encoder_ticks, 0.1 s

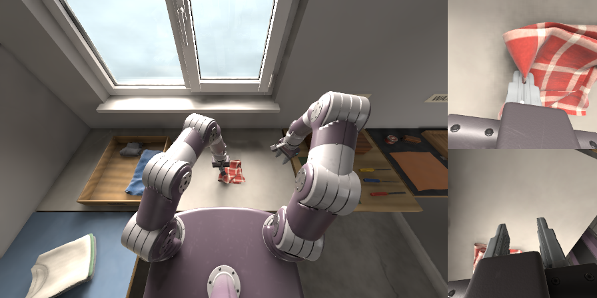R joints 18 26 26 98 0 30 43, 426 -305 974, 0 0 -100, -87 -50 0, 40. L joints -24 52 26 84 12 17 12, 432 9 834, 0 -7 -100, -1 -100 7, 3. Torso joints 782. Base. Head 0 55. Camera 16 -2 1647, 57 0 -82, 0 -100 0
2248,2349,2343,3163,2047,2385,2534,40,1775,2636,2341,3008,2186,2238,2185,3,782,0,0,2048,2048,2673

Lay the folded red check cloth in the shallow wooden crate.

2249,2349,2343,3163,2047,2384,2534,40,1771,2628,2336,3013,2170,2247,2206,0,782,0,0,2048,2048,2672
